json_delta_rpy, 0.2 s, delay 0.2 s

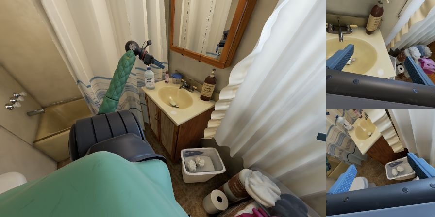R 614 -53 1117, 22 82 -53, 83 -44 -33, 110. L 504 717 1120, 74 -45 -50, -42 -89 18, 110. Camera 100 72 1395, 41 63 -66, 84 -54 0

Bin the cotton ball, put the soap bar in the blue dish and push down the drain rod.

{"right": {"position": {"x": 0.9, "y": 0.4, "z": 18.1}}, "left": {"position": {"x": 1.0, "y": 0.3, "z": 17.6}}}
